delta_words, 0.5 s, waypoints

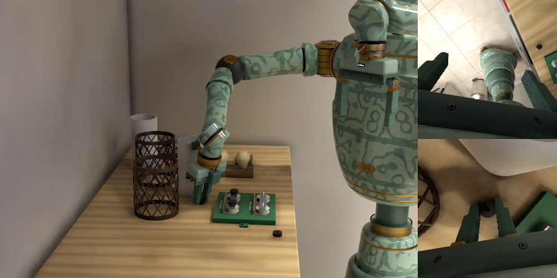R -24 676 1711, -17 97 20, 74 0 67, 23. L 325 313 1267, 0 100 0, -64 0 77, 110. Base. Camera 1593, 0 28 96, 100 0 0

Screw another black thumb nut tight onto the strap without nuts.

R right 12 up 39 near 8 ccw 5 close 9 L right 0 B500500500
